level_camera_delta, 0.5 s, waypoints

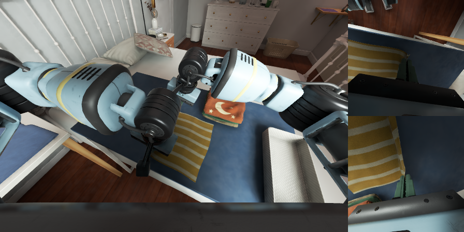R 13 366 342, -19 97 14, -88 -24 42, 3. L -74 365 156, -23 97 10, -89 -25 39, 3. Base. Head 0 52. Camera 1232, 0 78 62, 100 0 0

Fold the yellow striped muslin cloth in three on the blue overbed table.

R534506484506500513501 L534506485505500513501 B500500500 E499500
